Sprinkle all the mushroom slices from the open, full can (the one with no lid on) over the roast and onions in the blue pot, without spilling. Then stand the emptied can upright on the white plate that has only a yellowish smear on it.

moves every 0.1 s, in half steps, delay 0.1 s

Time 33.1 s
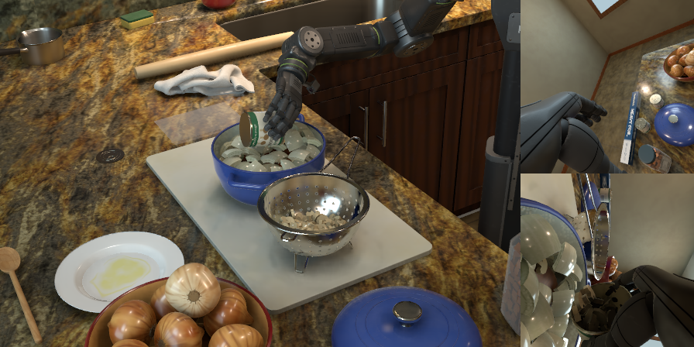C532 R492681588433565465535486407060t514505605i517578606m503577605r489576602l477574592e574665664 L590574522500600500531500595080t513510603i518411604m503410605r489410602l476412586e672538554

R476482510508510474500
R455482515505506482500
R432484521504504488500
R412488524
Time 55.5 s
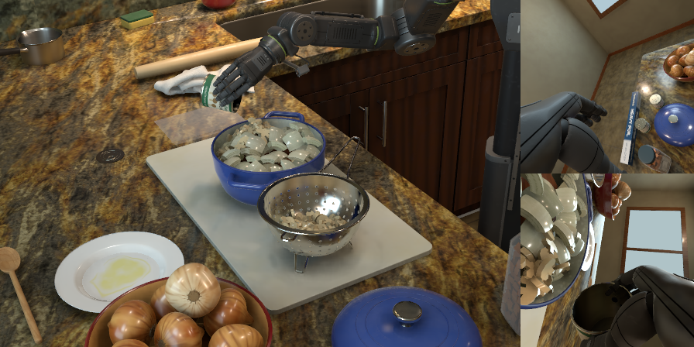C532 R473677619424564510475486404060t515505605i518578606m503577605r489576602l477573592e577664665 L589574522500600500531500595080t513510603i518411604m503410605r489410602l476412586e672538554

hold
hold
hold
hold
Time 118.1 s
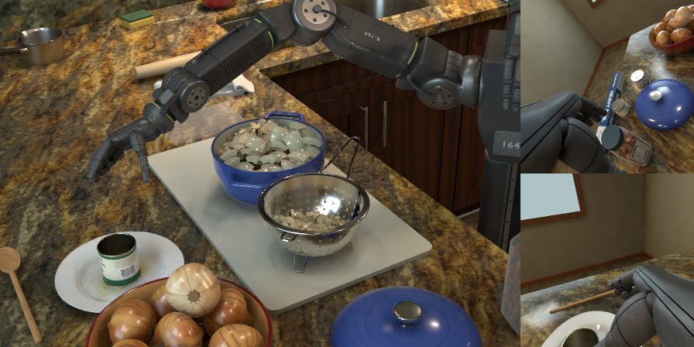C532 R426678543487567427401498516081t513489603i517589604m503590605r489591602l477587586e516634613 L589635522500600500531500595080t513510603i518411604m503410605r489410602l476412586e672599554

hold
hold
hold
hold
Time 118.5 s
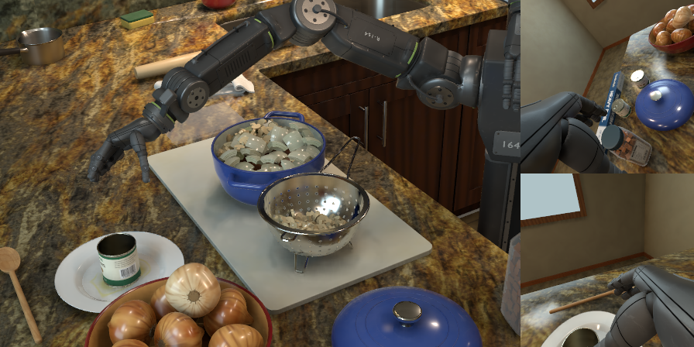C532 R426678543487567427401498516081t513489603i517589604m503590605r489591602l477587586e516634613 L589635522500600500531500595080t513510603i518411604m503410605r489410602l476412586e672599554

hold
hold
hold
hold
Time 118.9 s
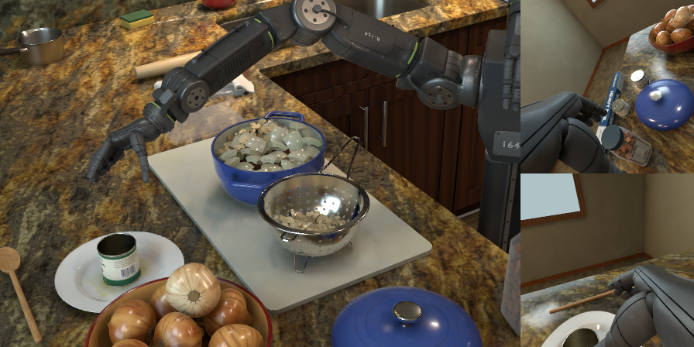C532 R426678543487567427401498516081t513489603i517589604m503590605r489591602l477587586e516634613 L589635522500600500531500595080t513510603i518411604m503410605r489410602l476412586e672599554

hold
hold
hold
hold
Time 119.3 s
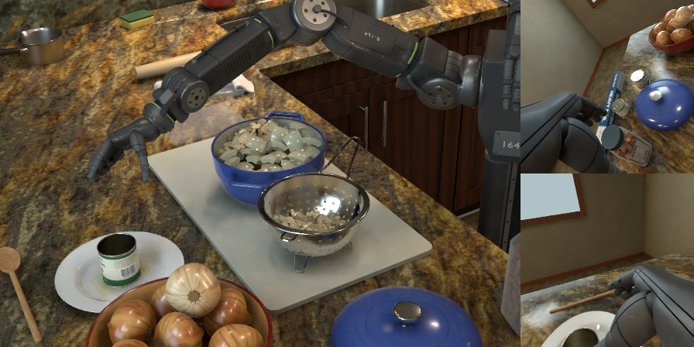C532 R426678543487567427401498516081t513489603i517589604m503590605r489591602l477587586e516634613 L589635522500600500531500595080t513510603i518411604m503410605r489410602l476412586e672599554

hold
hold
hold
hold
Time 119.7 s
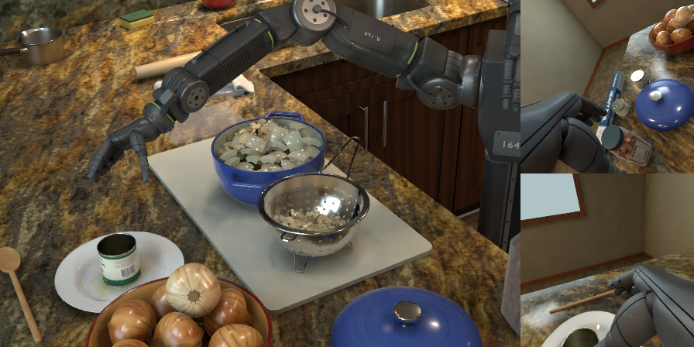C532 R426678543487567427401498516081t513489603i517589604m503590605r489591602l477587586e516634613 L589635522500600500531500595080t513510603i518411604m503410605r489410602l476412586e672599554

hold
hold
hold
hold
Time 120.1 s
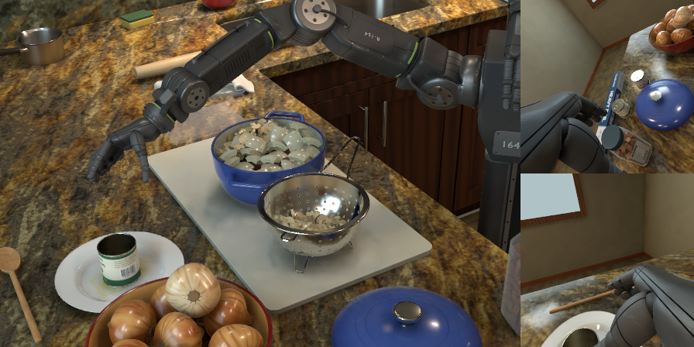C532 R426678543487567427401498516081t513489603i517589604m503590605r489591602l477587586e516634613 L589635522500600500531500595080t513510603i518411604m503410605r489410602l476412586e672599554

hold
hold
hold
hold
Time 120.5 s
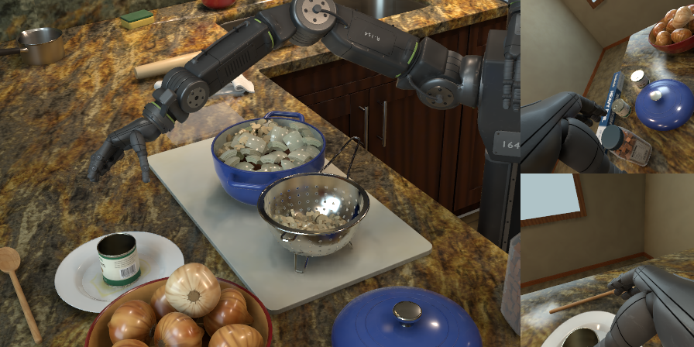C532 R426678543487567427401498516081t513489603i517589604m503590605r489591602l477587586e516634613 L589635522500600500531500595080t513510603i518411604m503410605r489410602l476412586e672599554

hold
hold
hold
hold
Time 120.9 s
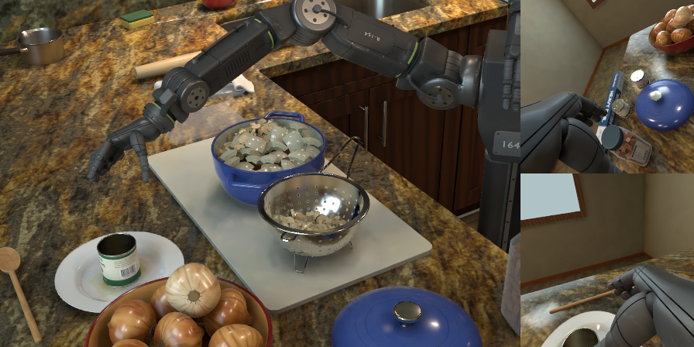C532 R426678543487567427401498516081t513489603i517589604m503590605r489591602l477587586e516634613 L589635522500600500531500595080t513510603i518411604m503410605r489410602l476412586e672599554

hold
hold
hold
Rt500501500
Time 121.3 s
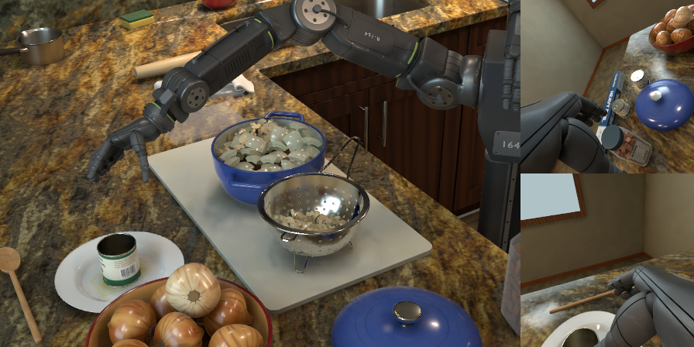C532 R426678543487567427401498516081t513489603i517589604m503590605r489591602l477587586e516634613 L589635522500600500531500595080t513510603i518411604m503410605r489410602l476412586e672599554

Rt512507502i501506498m500502500
Rt539532498i502517491m500510498r499506498l499503498
Rt549557483i504523485m501522494r498515494l497504497
Rt531573467i504524481m501528489r497521489l493511492
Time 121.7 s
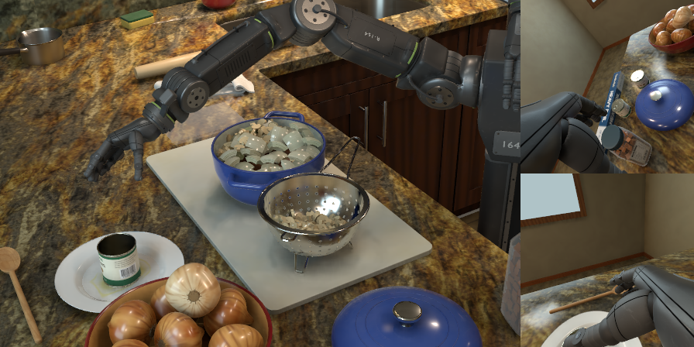C532 R426678543487567427401498516081t530499605i518597601m503594604r489592601l477587586e516634613 L589635522500600500531500595080t513510603i518411604m503410605r489410602l476412586e672599554

Rt497567462i503515486m500525485r497523483l491514487
Rt483542475m500515488
Rt488517489i500500499m500505495r499506495
Rt495503500i497490510m500495505r500499501
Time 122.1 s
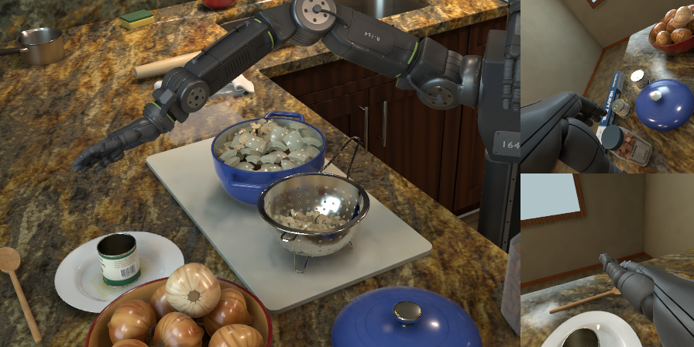C532 R426678543487567427401498516028t553583565i522620582m504627588r486620584l468600576e516634613 L589635522500600500531500595080t513510603i518411604m503410605r489410602l476412586e672599554

Rt496489508i492467522m499464518r500482512l500496503
Rt489477510i493440523m500426505r503440513l504467513
Rt479466505i497435511m502423472r505421484l511439497
Rt473465495i499458501m502452457r505441461l512443472
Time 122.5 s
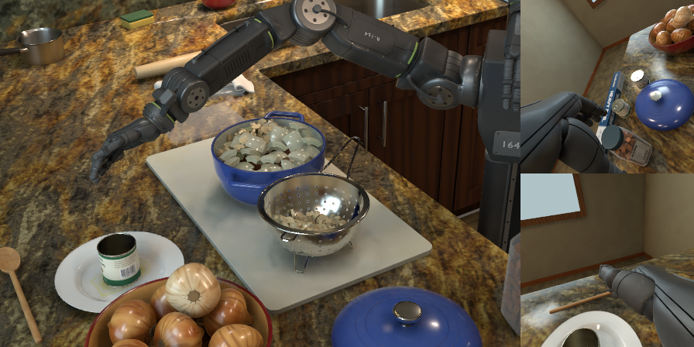C532 R426678543487567427401498516000t542569574i514574608m503566602r488576600l472578588e516634613 L589635522500600500531500595080t513510603i518411604m503410605r489410602l476412586e672599554

Rt480475493r503476460l503470464
Rt489486496r501496480l504493477
Rt496497498i500497499m500500497l503499494
Rt498498499i500495499l501500497
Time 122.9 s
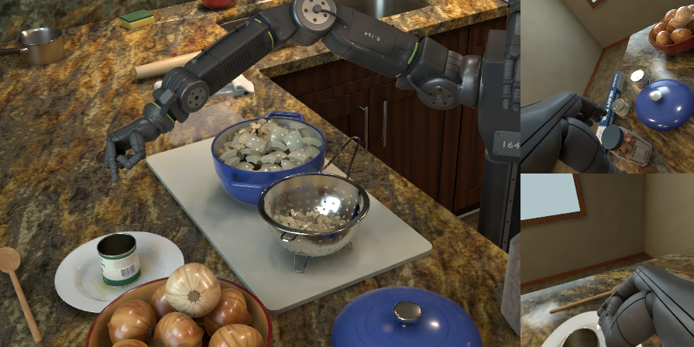C532 R426678543487567427401498516000t520539569i514545606m505537564r492534557l480533553e516634613 L589635522500600500531500595080t513510603i518411604m503410605r489410602l476412586e672599554

hold
hold
hold
hold
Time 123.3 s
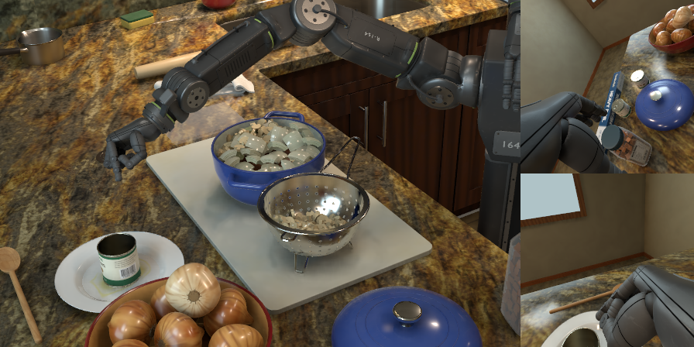C532 R426678543487567427401498516000t518537568i515539604m505537563r492534556l481533550e516634613 L589635522500600500531500595080t513510603i518411604m503410605r489410602l476412586e672599554

hold
hold
R503494502502496501500
R507492505505490503500
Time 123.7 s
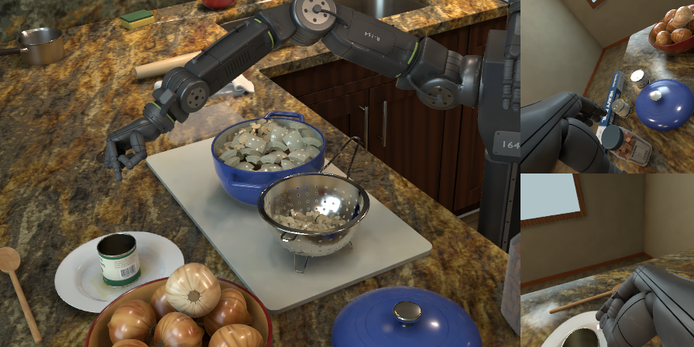C532 R426678543487567427401498516000t518537568i515539604m505537563r492534556l481533550e516634613 L589635522500600500531500595080t513510603i518411604m503410605r489410602l476412586e672599554

R516486516509480504500
R529482532514470505500
R548480553517462507500e502522592
R569482572520456507500e514518610
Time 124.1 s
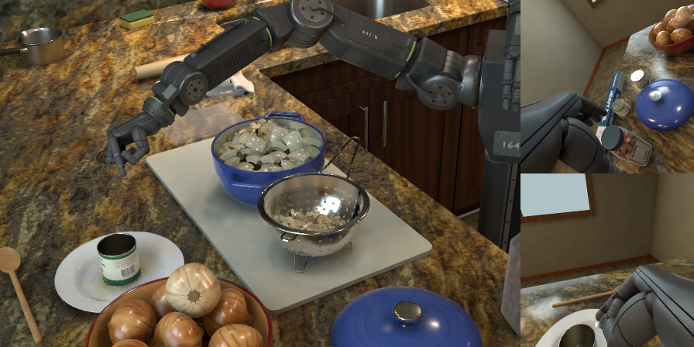C532 R428677546493571430400495506000t518537568i515539604m505537563r492534556l481533550e515636618 L589635522500600500531500595080t513510603i518411604m503410605r489410602l476412586e672599554

R586484587520454507500e527510622
R598488598520454507500e538510627
R603494604520456507500e548508624
R605498608520458507500e556510619
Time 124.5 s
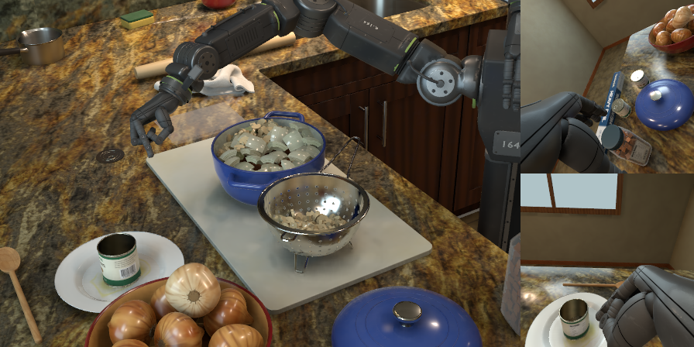C532 R440674559505578437402491482000t518537568i515539604m505537563r492534556l481533550e519637636 L589635522500600500531500595080t513510603i518411604m503410605r489410602l476412586e672599554

R606502610518460505500e562514614
R605504612519460504500e566514605
R605508612519460504500
R604510609519458504500
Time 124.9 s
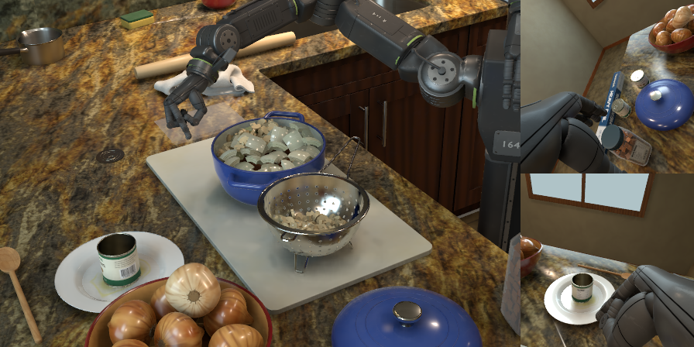C532 R456675576513584447408490462000t518537568i515539604m505537563r492534556l481533550e529638654 L589635522500600500531500595080t513510603i518411604m503410605r489410602l476412586e672599554

R602516605519456504500
R597520599521454505500
R583526584522454503500e540550555
R565528567522454503500e521548537
